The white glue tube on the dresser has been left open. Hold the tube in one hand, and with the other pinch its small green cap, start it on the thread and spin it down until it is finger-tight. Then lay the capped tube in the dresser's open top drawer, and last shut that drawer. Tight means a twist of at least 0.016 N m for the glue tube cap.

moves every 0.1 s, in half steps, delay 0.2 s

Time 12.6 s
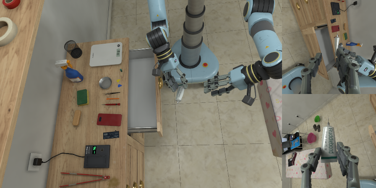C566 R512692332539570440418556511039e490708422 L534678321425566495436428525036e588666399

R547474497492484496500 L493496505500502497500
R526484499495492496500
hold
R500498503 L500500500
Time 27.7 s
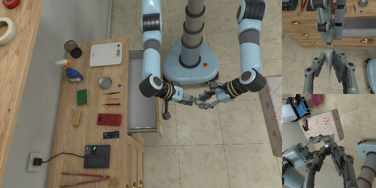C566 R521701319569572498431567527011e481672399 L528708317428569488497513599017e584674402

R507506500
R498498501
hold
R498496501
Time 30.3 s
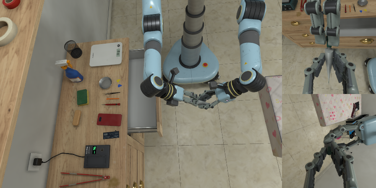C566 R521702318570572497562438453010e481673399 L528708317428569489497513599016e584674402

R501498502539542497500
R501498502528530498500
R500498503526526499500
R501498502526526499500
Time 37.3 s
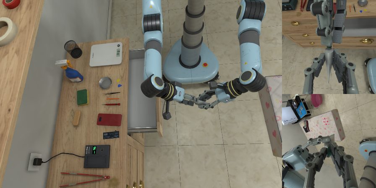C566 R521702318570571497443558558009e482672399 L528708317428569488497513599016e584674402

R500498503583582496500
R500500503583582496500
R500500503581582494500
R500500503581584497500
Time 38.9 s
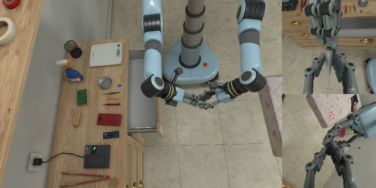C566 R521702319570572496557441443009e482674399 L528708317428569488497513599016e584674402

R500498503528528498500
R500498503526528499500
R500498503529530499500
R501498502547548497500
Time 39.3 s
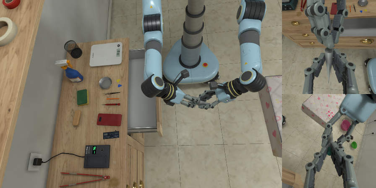C566 R521702319569572496539458418009e482673399 L528708317428569488497513599016e584674402

R501498502567568494500
R501498502577580495500
R500498503580582495500
R500498503581584497500
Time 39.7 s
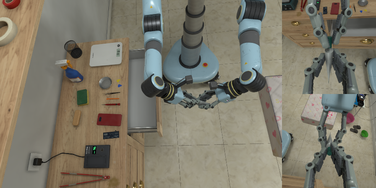C566 R521702319570572497506489401009e482673399 L529708317428569488497513599016e584674402

R501498502583584496500
R500498500581584494500
R500498500575578496500
R500500503549550497500
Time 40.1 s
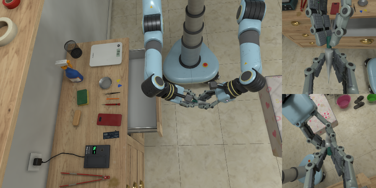C566 R522702319570572497447548430009e482673399 L528708317428569488497513599016e584674402

R500498503522520499500
R500498503504504499500
hold
hold
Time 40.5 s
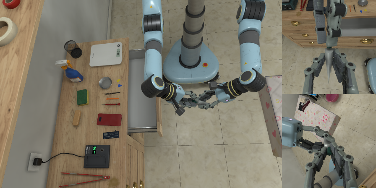C566 R522702319570572497435562456009e482673399 L528708317428569488497513599016e584674402

hold
R500500503500498500511
hold
hold
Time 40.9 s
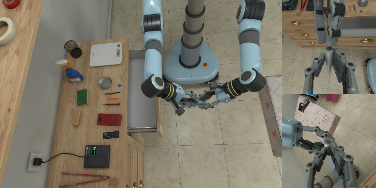C566 R522702319570572497435562456012e482673399 L528708317428569488497513599016e584674402

R500498500
R500498500481484501500
R500498500452452502500
R500500503430428505500
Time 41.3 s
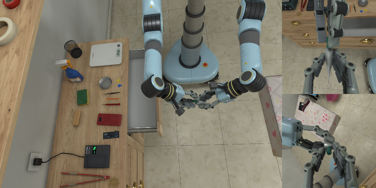C566 R522702319570572497435561455020e482673399 L529708317428569488497513599016e584674402

R500498503420418505500
R501500502419416506500
R500498500419416506500
R500498500420416505500
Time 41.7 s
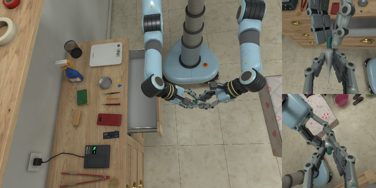C566 R521702319570572497469526408020e482673399 L529708317428569488497513599016e584674402

R498500501419416503500
R498500501419416503500
R500500503419416506500
R501498502419416506500
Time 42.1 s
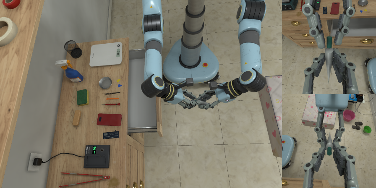C566 R521702319570572497526470408020e482673399 L528708317428569488497513599016e584674402

R501498502420416505500
R500498500420416505500
R500498500419418503500
R500500500419418503500
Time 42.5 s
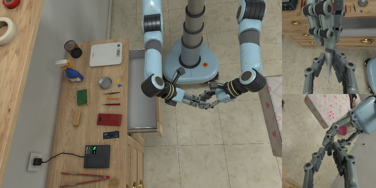C566 R521702319569572497567434465020e482673399 L528708317428569488497513599016e584674402

R500500500419416506500
R500498500419416506500
R501498502419416506500
R501498502420416505500
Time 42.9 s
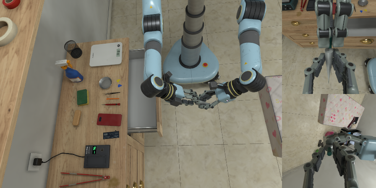C566 R521702318570572496562442553020e482673399 L528708317428569488497513599016e584674402

R501498502420416505500
R500498500419416503500
R500498500417416504500
R500498500417418504500
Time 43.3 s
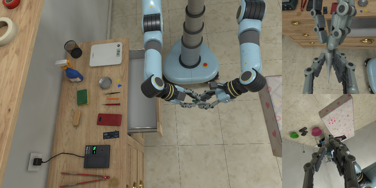C566 R522702318570572497523481596020e482672399 L528708317428569488497513599016e584674402

R501498502419418506500
R501498502420416505500
R500498503420416505500
R500498503419416503500
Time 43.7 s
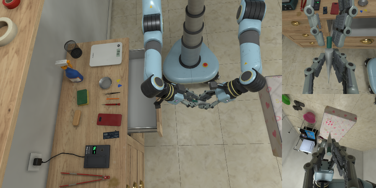C566 R522702318570572497467537587020e482672399 L528708317428569488497513599016e584674402

R500500503417416504500
R501498502435434504500
R501498502467466501500
hold
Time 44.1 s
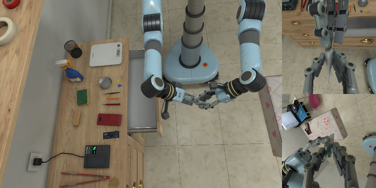C566 R521702319570572497431568524020e482673399 L528708317428569488497513599016e584674402

hold
R500498500500500500500
hold
hold
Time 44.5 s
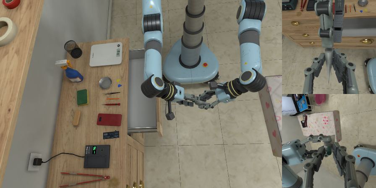C566 R522702319570571497429570513020e482672399 L528708317428569488497513599016e584674402

hold
hold
R500498503
hold
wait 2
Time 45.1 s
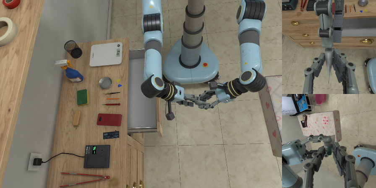C566 R522702319570571497429570512020e482672399 L528708317428569488497513599016e584674402

R501498502500500500488
hold
hold
hold
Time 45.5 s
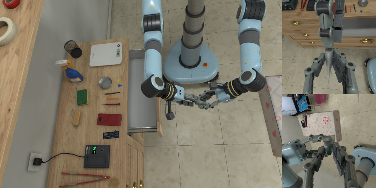C566 R522701319570571497429570513012e482672399 L528708317428569488497513599016e584674402

hold
R500500503500500500497
R500500503503504500500
R500500500512512499500
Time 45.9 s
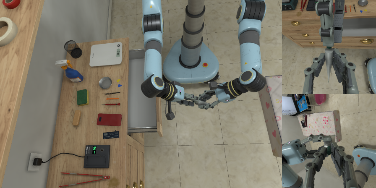C566 R522701319570571497429570513010e482673399 L528708317428569488497513599016e584674402

R500500500526528499500
R500498500545548498500
R500500503555556498500
R500498503552552498500
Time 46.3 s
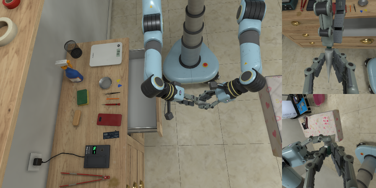C566 R522702319570571497435566537010e482673399 L528709317428569488497513599016e584674402

R500500500545546498500
R500500500542542497500
R501500502542542497500
R500500503540542498500
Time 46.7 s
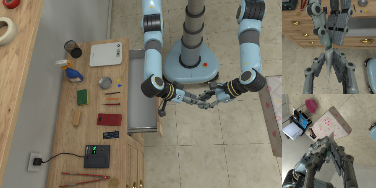C566 R522702319570571497455547576010e482673399 L528709317428569488497513599016e584674402

R500500503536538499500
R500500503526526499500
R500500503519518499500
R500500503514514500500
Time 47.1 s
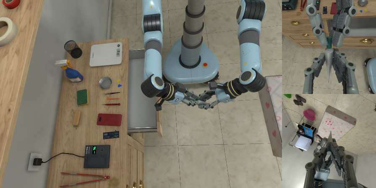C566 R522702319570571496476528593010e482673399 L528709317429569489497513599016e584674402

R500500503514514500500
R500500503514512500500
R500500503519518499500
R500500503529530499500
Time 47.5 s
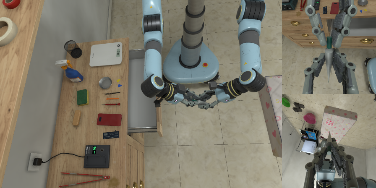C566 R522702319570571496487518597010e482673399 L528709317429569489497513599016e584674402

R500500503539540500500
R500500503543542499500
R501500502538536498500
R501500502526526499500
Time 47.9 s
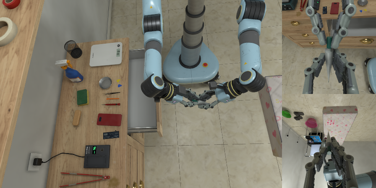C566 R522702319570572496509497600010e482673399 L528709317428569489497513599016e584674402

R500498503516518498500
R500498503513514498500
R500500503514512500500
R501500502514512500500
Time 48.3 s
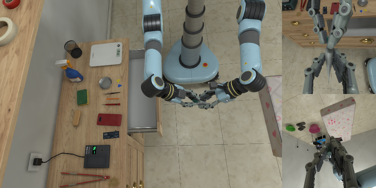C566 R521702318570571496526480594009e482674399 L528708317428569489497514599016e584674402

R501500502514514500500
R501498502500500500500 L501498502500500500500
hold
hold
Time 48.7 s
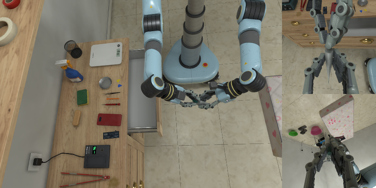C566 R522702318570571496535470589009e482673399 L528708317428569489497513599016e584674402

hold
hold
R498498501502502499500
R498500501512514499500
R498500501522524499500
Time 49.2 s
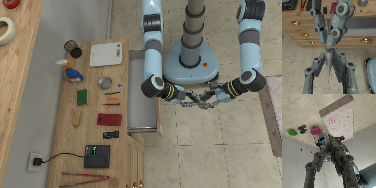C566 R522702318570571497532473591009e482673399 L529708317428569489497514599016e584674402

R500500500520520501500
R501498502
hold
hold
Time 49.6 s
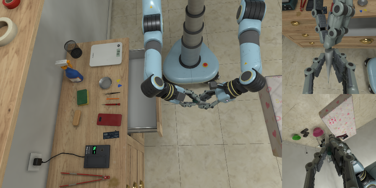C566 R521702318570572497542463583009e482673399 L528708317428569489497513599016e584674402

R498498501500500500540
R498500501500500500540
R500498500500500500540
R501498502500500500537
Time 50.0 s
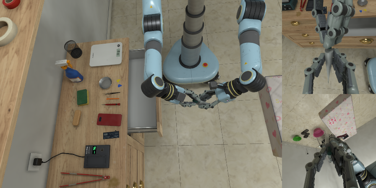C566 R521702318570572497542463583015e482673399 L529708317428569489497513599016e584674402

hold
hold
hold
hold
